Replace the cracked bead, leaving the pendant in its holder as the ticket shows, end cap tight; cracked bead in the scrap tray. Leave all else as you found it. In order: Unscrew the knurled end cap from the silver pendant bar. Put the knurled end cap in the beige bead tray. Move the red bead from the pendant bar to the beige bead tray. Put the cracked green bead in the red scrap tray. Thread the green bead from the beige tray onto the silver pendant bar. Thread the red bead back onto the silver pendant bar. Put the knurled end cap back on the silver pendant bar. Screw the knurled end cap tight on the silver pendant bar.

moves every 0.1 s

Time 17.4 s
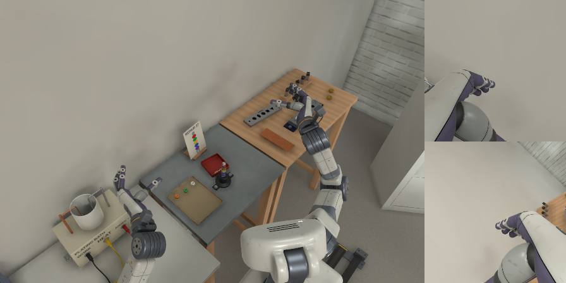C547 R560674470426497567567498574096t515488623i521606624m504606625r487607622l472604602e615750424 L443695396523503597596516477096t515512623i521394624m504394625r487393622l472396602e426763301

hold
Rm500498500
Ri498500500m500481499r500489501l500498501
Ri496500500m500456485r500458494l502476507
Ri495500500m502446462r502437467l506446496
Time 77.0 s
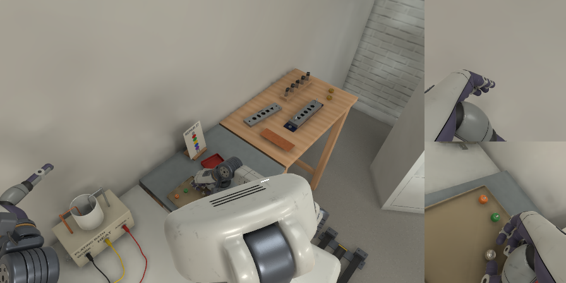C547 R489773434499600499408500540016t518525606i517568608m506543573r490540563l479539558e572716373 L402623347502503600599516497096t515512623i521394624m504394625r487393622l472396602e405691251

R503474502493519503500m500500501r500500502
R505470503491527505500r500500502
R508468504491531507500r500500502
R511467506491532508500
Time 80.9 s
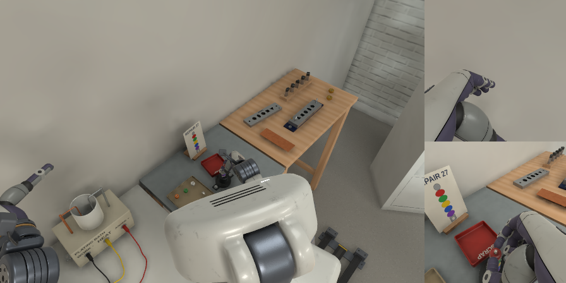C547 R509753452447583521536500593006t518530607i518560609m506543574r490540566l479539559e563728346 L402623347502503600599516497096t515512623i521394624m504394625r487393622l472396602e405691251

Rt500502499i500498498m500500498r500501498l500500498
Rm500500497r500500497
Rt500504499i500496499m500500497r500500497l501500497
Ri501495499m500500497r500500497
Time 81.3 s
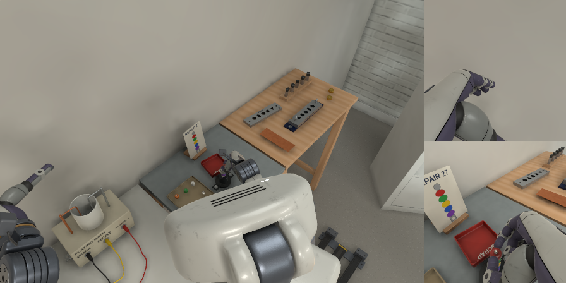C547 R509753452447583521536500593006t518531606i518560608m506543571r490540563l479539557e563728346 L402623347502503600599516497096t515512623i521394624m504394625r487393622l472396602e405691251

Ri501495498m500500497r500500497l501500498
Rt500503498m500500497r500500497l500500498
R500500500
R500497500m500501498r500501498l500501498
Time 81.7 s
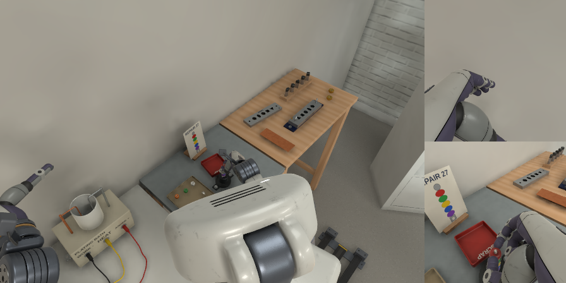C547 R509753452447583521536500593005t518532607i518560609m506543567r490540560l479539554e563728346 L402623347502503600599516497096t515512623i521394624m504394625r487393622l472396602e405691251

R500492500
R500484501t500501499i501496498r499501499
R499478499r499501500l500501501
R495479493500498500500m500500501
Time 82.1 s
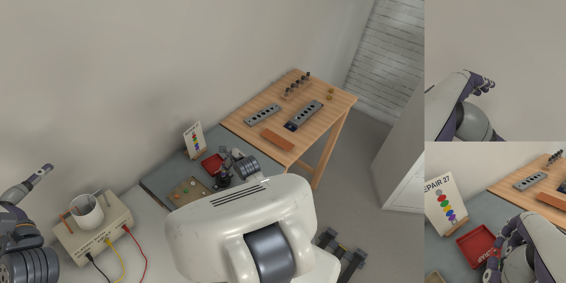C547 R509748452448583521536500593006t518531607i518560609m506544566r490541559l479540553e564728347 L402623347502503600599516497096t515512623i521394624m504394625r487393622l472396602e405691251

R489486484500496500500r500500501l500500501
R480501473500493500500
R474515465500491500500e510499483
R471525462500490500500e516496483
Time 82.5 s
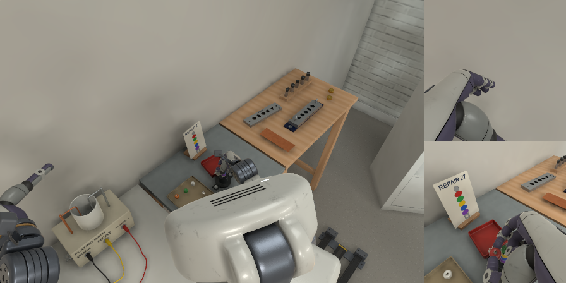C547 R502747442446583516529500596006t518531607i519560609m506544567r490541560l478540554e565728343 L402623347502503600599516497096t515512623i521394624m504394625r487393622l472396602e405691251

R472529462500490500500e520493488
R473532463499490501500e516494489
R474533464499490500500e515494493
R476533467500490500500e512495496
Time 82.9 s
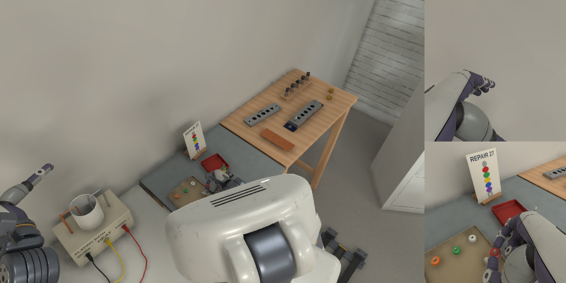C547 R492757429444583510517500599006t518531607i519560609m506544567r490541560l478540554e572726338 L402623347502503600599516497096t515512623i521394624m504394625r487393622l472396602e405691251

R479530472500491500500e506497496
R486525480500494500500e501500496
R491518488500496500500e499501497
R496510494e499500499
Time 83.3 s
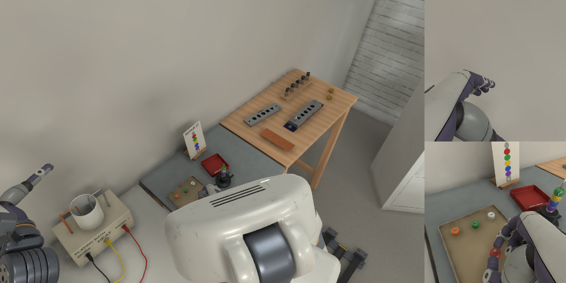C547 R485769418444583504506500600006t518531607i519560609m506544567r490541560l478540554e573725337 L402623347502503600599516497096t515512623i521394624m504394625r487393622l472396602e405691251

R499504499
Ri500496498
hold
Rt499502498
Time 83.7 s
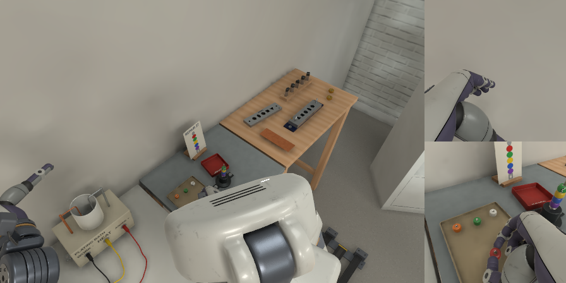C547 R484770418444583503506500600006t518531607i518560608m506544567r490541560l478540554e573725337 L402623347502503600599516497096t515512623i521394624m504394625r487393622l472396602e405691251

R500504500
R499511500
R499516499
R500515499e500500502
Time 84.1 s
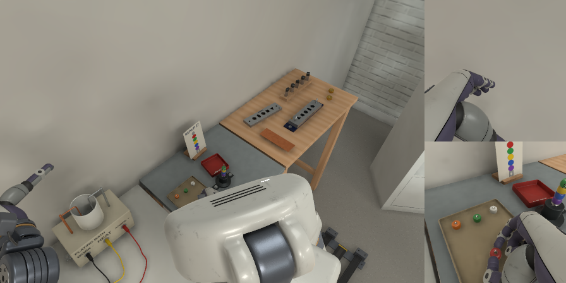C547 R484773418444583503506500600006t518532606i518560609m506544567r490541560l478540554e572726336 L402623347502503600599516497096t515512623i521394624m504394625r487393622l472396602e405691251

R501511499
hold
hold
hold
Rt500501499i501497498
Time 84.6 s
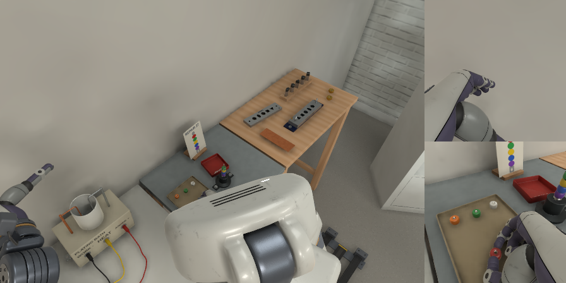C547 R484776418444583503506500600006t518532606i518560609m506544567r490541560l478540554e572726337 L402623347502503600599516497096t515512623i521394624m504394625r487393622l472396602e405691251

R500499501i500499500
Rt500499500i500501500
Rt500496501i499503500
Rt499494501i499505499
